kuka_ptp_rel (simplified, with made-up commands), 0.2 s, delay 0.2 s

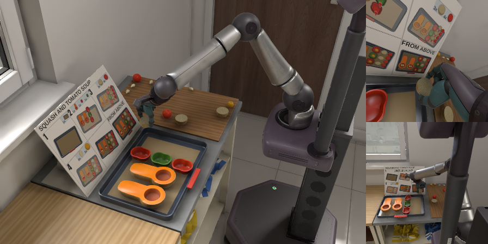R joints -10 40 35 83 -66 63 99, 597 232 95, 0 0 -100, 86 -51 0, 31, tips 15 15 124, 15 77 125, 6 44 67, -10 41 59, -22 40 54. Torso joints 556. Base. Camera 33 1331 1080, 27 -73 -63, -93 -36 1

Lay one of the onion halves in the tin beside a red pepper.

PTP_REL {A1 -1.30, A2 0.84, A3 -0.34, A4 -0.04, A5 -0.40, A6 0.12, A7 1.44}
GRIP(15.5)
